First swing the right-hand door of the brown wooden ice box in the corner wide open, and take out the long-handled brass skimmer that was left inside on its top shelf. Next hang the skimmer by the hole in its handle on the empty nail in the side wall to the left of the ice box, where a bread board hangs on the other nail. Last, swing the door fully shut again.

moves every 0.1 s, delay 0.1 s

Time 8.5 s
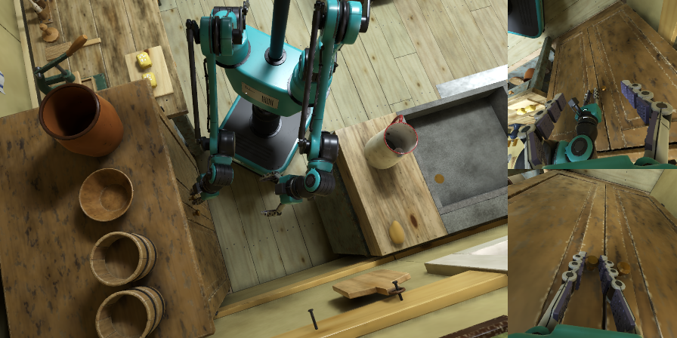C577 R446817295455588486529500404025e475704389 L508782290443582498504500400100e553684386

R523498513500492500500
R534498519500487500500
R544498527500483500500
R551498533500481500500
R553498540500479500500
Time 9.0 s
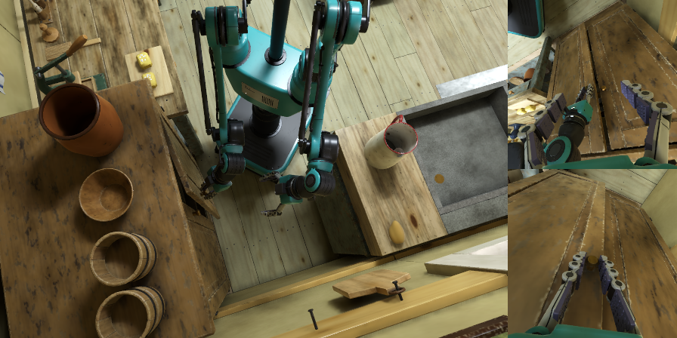C577 R461817302458588477548500412025e480698396 L508782290443582498504500400100e553684386

R552498544501479499500
R549498548501479499500
R546498551501479500500
R543498554500479500500
R539498556500479500500
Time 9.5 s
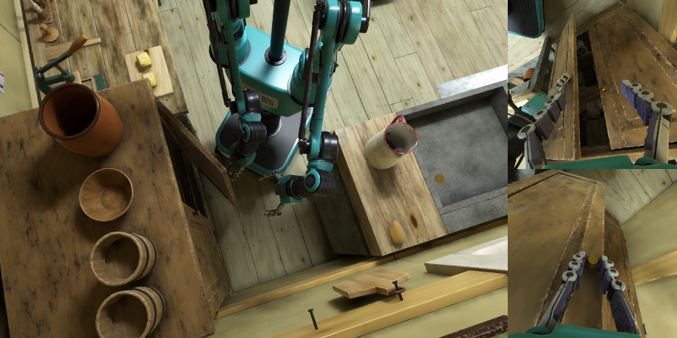C577 R482817322468588465574500433025e485690411 L508782290443582498504500400100e553684386

R535498559501479500500
R532498561501478500500
R527498562501479500500
R523498561501480500500
R517499557501482500500
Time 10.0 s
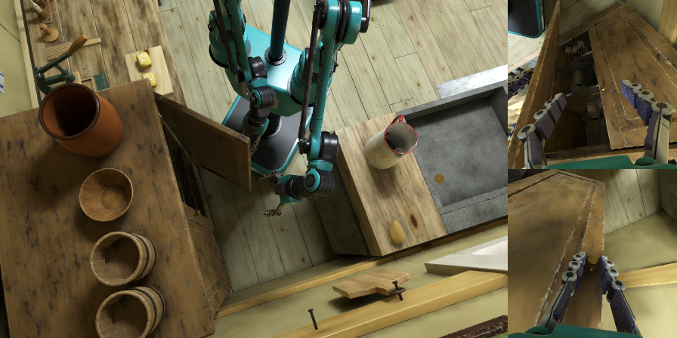C577 R496817347481588456592500460025e485685427 L508782290443582498504500400100e553684385

R513499551501484500500
R508499543500487500500
R505499534500490500500
R503499524500493500500
R502499516501495500500
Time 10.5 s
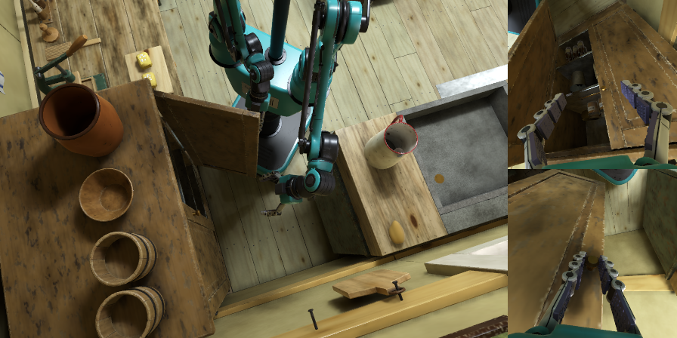C577 R500817365491588453598500480025e481683438 L508782290443582498504500400100e553684385

R501499509
R500499505
hold
hold
hold
